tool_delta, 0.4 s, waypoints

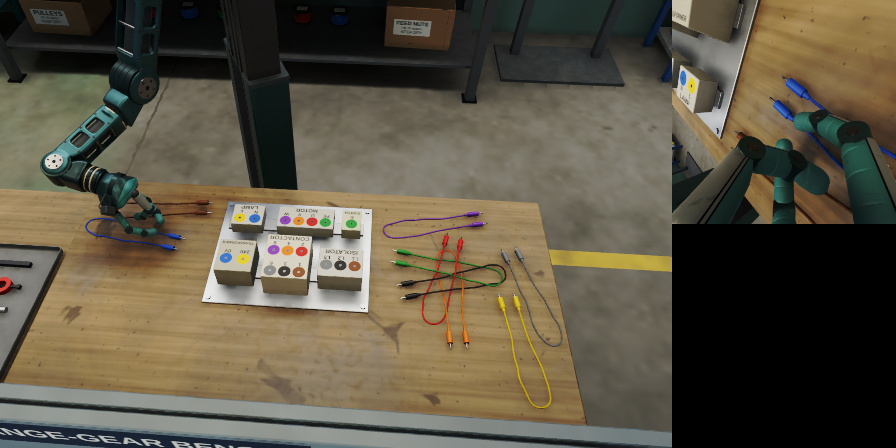R -426 980 806, 62 77 -17, -74 64 19, 29, tips 0 29 106, 17 10 152, -17 10 152. Base. Camera 1866, 0 77 63, 100 0 0

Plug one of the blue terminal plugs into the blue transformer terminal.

R500505535500500500499t500500500i500500500m500500500 B500500500
